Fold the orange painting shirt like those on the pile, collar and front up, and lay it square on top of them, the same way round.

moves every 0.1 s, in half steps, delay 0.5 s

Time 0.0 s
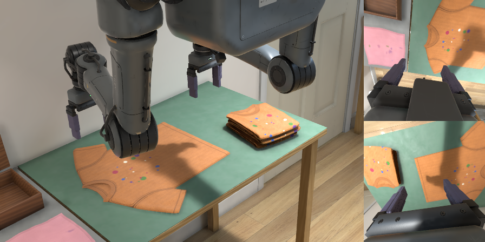C528 R510678631500600500426500433094e562631557 L429674569500600500574500567094e467629487

hold
B503499500
B512495500
B524490500
B535486500
B544483500
B550480500
B555477500
B558476500
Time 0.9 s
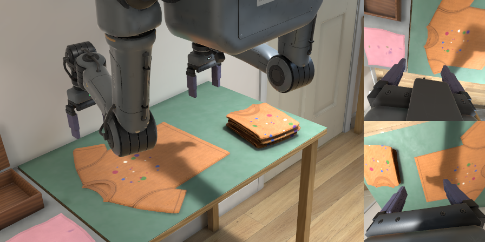C528 R508678635500600500426500433094e560631562 L427674574500600500574500567094e465629492

B558476500
B555478500
B550480500
B543483500
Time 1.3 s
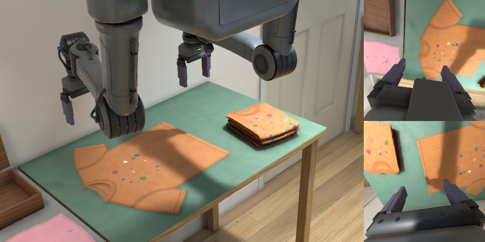C528 R500678657500600500426500433094e552631584 L419674596500600500574500567094e457629514

B534487500
B523491500
B511495500
hold
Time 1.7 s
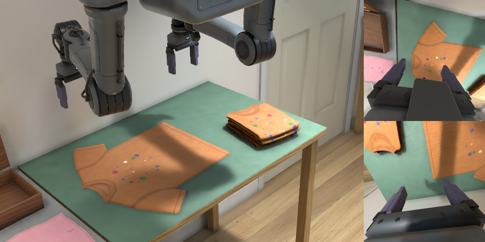C528 R491678682500600500426500433094e543631609 L410674621500600500574500567094e448629539

hold
hold
hold
hold
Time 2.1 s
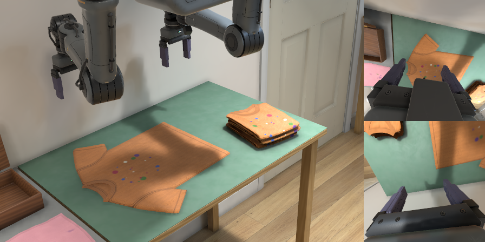C528 R486678694500600500426500433094e539631619 L405674632500600500574500567094e444629549

hold
R500502500 L500502500
R500512500e500512500 L500512500e500512500
R500528500e500528500 L500528500e500528500
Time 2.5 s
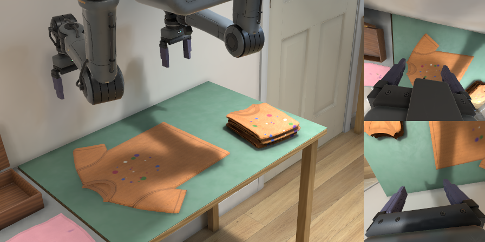C528 R487678693500600500426500433094e539631620 L406674631500600500574500567094e444629550

R502542499e500540500 L502542499e500540500
R500548500e500542500 L500548500e500542500
R500548500e500542500 L500550500e500542500
R500540500e500540500 L500542500e500540500
R500528500e500540500 L500528500e500540500
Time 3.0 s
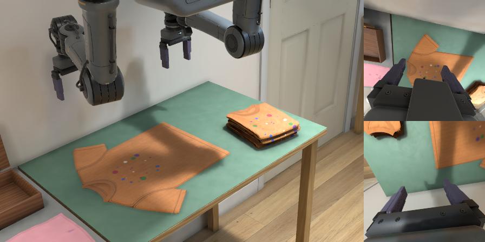C528 R487681693500600500426500433094e539634620 L406678631500600500574500567094e444632550

R500512500e498524501 Le498524501
hold
R498500501
hold
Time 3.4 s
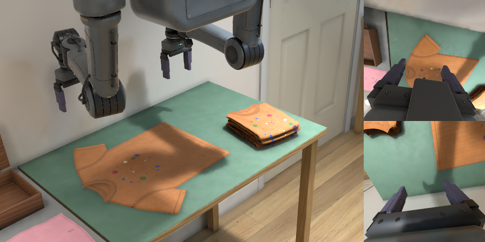C528 R487691693500600500426500433094e539643620 L406688631500600500574500567094e444641550

hold
R500506496500490500500 L501508493500510500500
R499514489500480500495 L502516487500518500495
R497518483500476500500 L505520484500522500500
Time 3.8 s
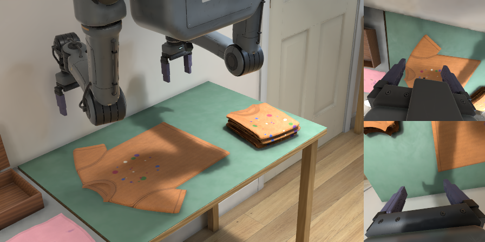C528 R487693693500600500426500433094e539646620 L406689632500600500574500567094e443644550

R496518484500474500492 L504520482500524500492
R495518487500472500500 L504520482500526500500
R497520486500472500497 L504520482500528500491
R496520484500472500500 L505522481500528500500
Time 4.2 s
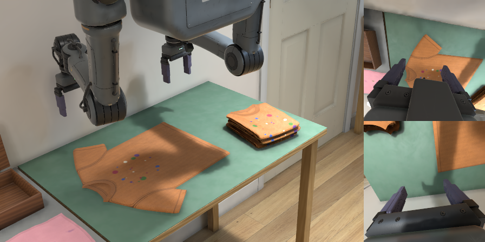C528 R486694692500600500431500427094e539646619 L406691630500600500578500562094e444645548

R496520484500470500496 L506524478500528500497
R496522481500468500500 L504524479500530500500
R496522481500468500497 L504524479500532500496
R496522481500468500500 L503526477500532500500
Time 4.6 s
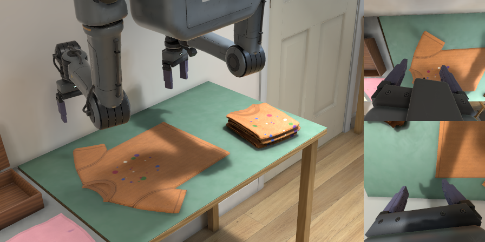C528 R486698689500600500448500415083e540646617 L407695626500600500589500545082e447645545

R495524482500466500496 L503526477500530500497
R495524482500466500500 L505526476500532500500
R496522481500466500496 L506526478500532500496
R496524481500466500500 L506526478500532500500
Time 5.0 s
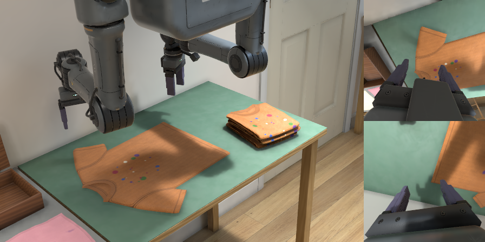C528 R485703685500600500470500405076e542646616 L408701622500600500597500524075e449646541

R496524481498466501497 L506526478500532500496
R495522482498466501500 L505526476500532500500
R495522482500466500496 L505526476500532500497
R496522481500468500500 L505524476500532500500
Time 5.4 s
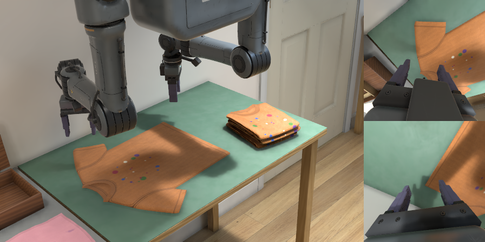C528 R484708681500600500495500400068e544646616 L409706617500600500600500500068e451646537

R497522483500468500497 L504524479500530500497
R495522482500468500500 L504524479500530500500
R496520484500470500497 L504524479500530500497
R496520484500470500500 L505522481500528500500
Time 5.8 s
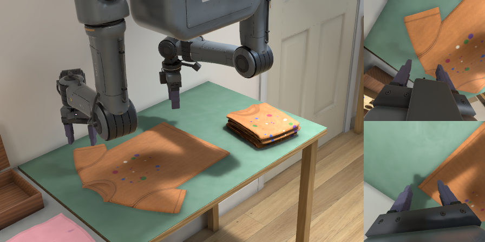C528 R482713677500600500522500402061e546646617 L410712611500600500597500475061e451646533

R496520484500470500497 L504522482500526500497
R497518486500474500500 L504520482500526500500
R497518486498474501500 L504520482500526500500
R498516488498476501500 L505520484500524500500
